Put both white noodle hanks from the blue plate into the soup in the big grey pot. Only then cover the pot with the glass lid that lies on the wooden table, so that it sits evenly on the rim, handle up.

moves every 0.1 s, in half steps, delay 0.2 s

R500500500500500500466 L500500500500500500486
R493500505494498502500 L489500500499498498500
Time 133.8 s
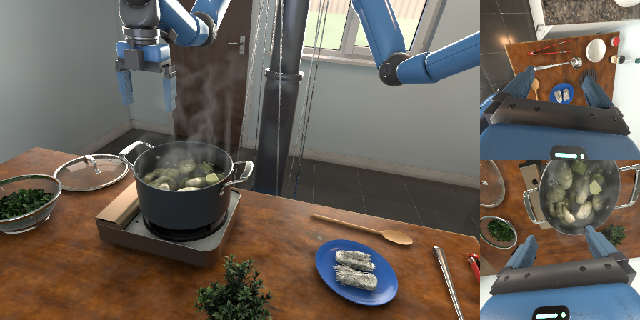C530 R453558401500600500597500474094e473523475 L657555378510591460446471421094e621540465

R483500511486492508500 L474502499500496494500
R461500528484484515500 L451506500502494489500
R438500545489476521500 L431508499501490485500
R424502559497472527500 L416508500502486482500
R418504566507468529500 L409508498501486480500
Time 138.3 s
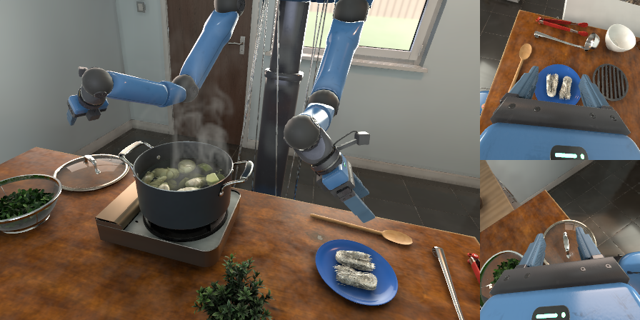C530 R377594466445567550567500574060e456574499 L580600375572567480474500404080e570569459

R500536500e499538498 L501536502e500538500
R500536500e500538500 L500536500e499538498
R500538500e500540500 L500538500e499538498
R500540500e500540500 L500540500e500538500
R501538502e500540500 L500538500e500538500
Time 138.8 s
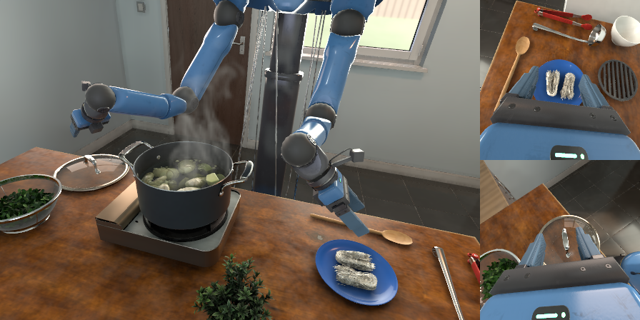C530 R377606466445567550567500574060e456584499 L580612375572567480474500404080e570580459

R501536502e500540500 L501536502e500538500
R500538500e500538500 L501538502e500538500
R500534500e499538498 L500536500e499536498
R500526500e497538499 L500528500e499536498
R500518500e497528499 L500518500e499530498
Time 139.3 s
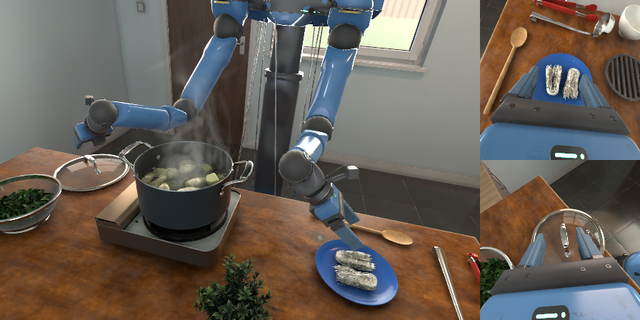C530 R377617466445567550567500574060e456595499 L580623375572567480474500404080e570590459

Re497514499 Le499514498
hold
R501500502 L501500502
hold
hold
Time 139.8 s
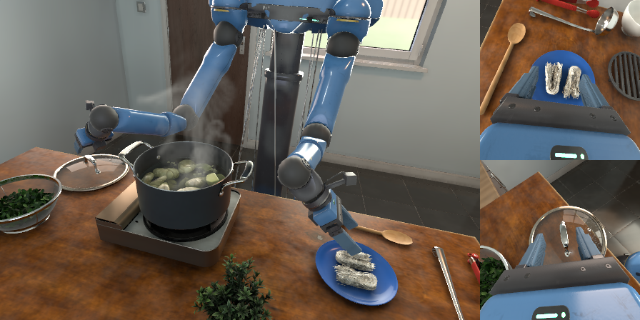C530 R377620466445567550567500574060e456601498 L580626375572567480474500404080e570596459

L510512503500500500474
L520524503
L534536504501500502500
L540544504
L536544503
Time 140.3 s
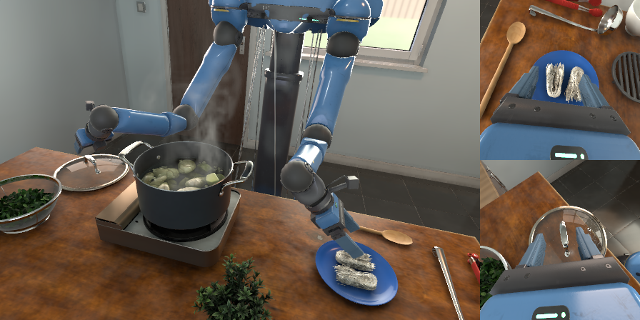C530 R377620466445567550567500574060e456601499 L583630376572567480474500404073e571598460

L524540501
L515538501
L506534500
L502528499
L500522500
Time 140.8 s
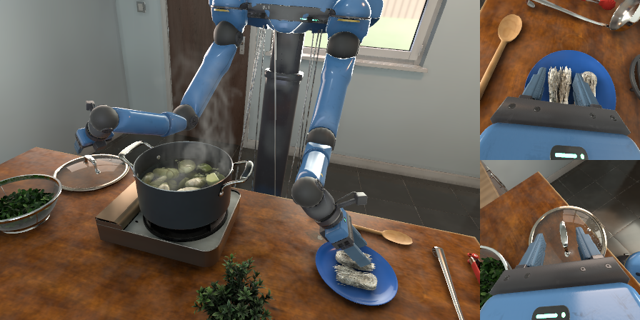C530 R377620466445567550567500574060e456601499 L590641376572567481474500404054e576601463

L500512500
hold
hold
L501498502500502500484
hold
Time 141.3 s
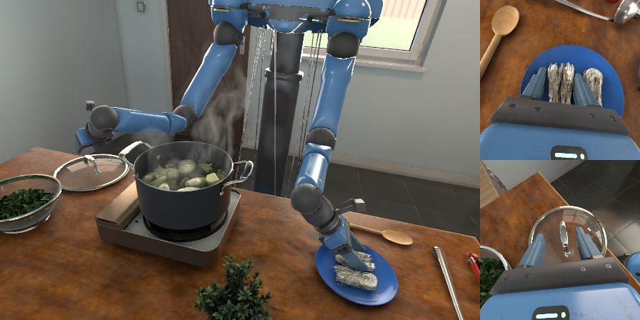C530 R377620466445567550567500574060e456601499 L590645376571567481474500404054e576601462

L500502500500500500500
hold
L500500500
hold
hold
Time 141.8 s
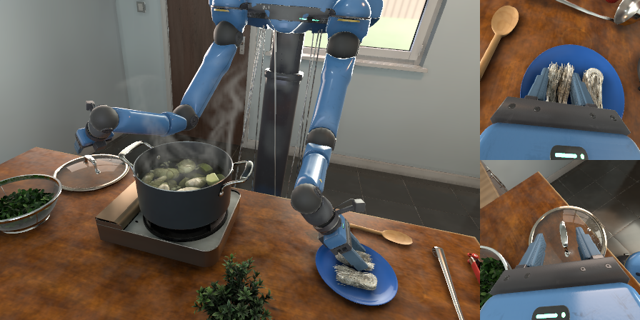C530 R377620466445567550567500574060e456601499 L590645376571567480473500404043e576602463

L500500500500500500494
hold
hold
L500480500500506500500
L497460499503514501500
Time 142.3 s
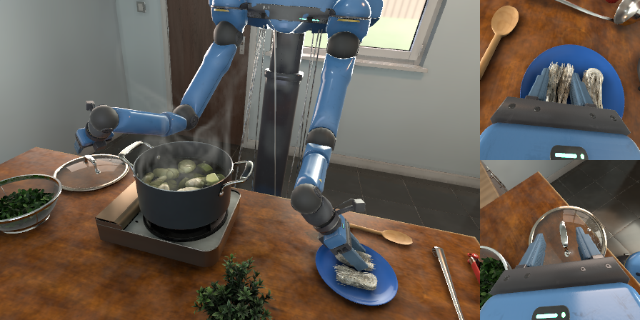C530 R377620466445567550567500574060e456601499 L590645376571567480473500404042e576602463

L489442500503522501500
L477426502503530501500
L457424506504534500500
L442428510504534500500
L430434512504534500500
